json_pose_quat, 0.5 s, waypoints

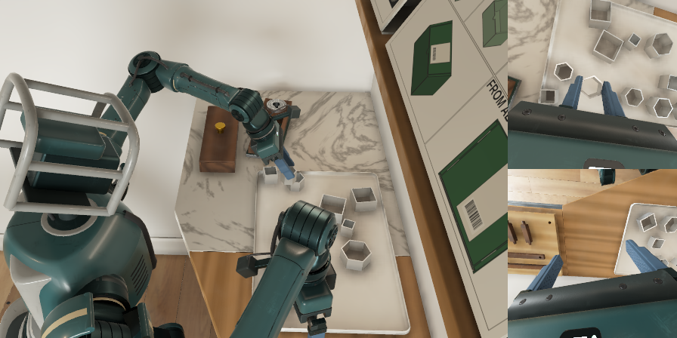R 370 -301 247, 0 0 -100, 0 100 0, 110. L 522 190 122, 47 -17 -87, -31 -95 1, 34. Base. Camera 162 -763 986, 21 73 -65, 96 -27 0
{"right": {"position": [0.370, -0.301, 0.247], "rotation": [0.000, 0.000, -1.000, -0.001], "gripper": 0.110}, "left": {"position": [0.522, 0.190, 0.122], "rotation": [0.047, 0.954, -0.149, 0.254], "gripper": 0.034}, "base": [0.000, 0.000, 0.000]}

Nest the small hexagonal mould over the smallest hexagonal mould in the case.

{"right": {"position": [0.370, -0.300, 0.247]}, "left": {"position": [0.532, 0.386, 0.121], "rotation": [0.007, 0.966, -0.007, 0.257], "gripper": 0.025}}
